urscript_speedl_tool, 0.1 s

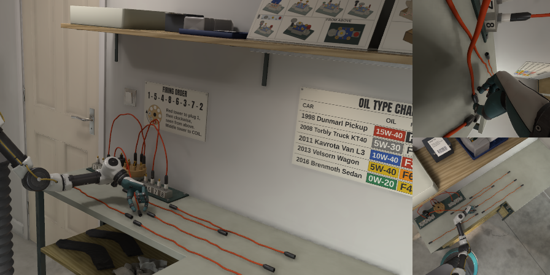R -228 771 1757, 21 65 -73, 96 0 28, 15, tips 15 26 124, 15 68 126, 6 43 74, -10 40 66, -21 39 60. Base. Camera 1595, 2 25 97, 100 -6 0

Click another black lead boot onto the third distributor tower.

speedl(in_tool([0.018, 0.001, 0.022, 0.00, 0.00, 0.00]), a=5)
rq_move(216)
set_thumb([0.000, 0.000, 0.000])
set_index([0.000, 0.000, 0.000])
set_middle([0.000, 0.000, 0.000])
set_ring([0.000, 0.000, 0.000])
set_little([0.000, 0.000, 0.000])
set_base([0.000, 0.000, 0.00])
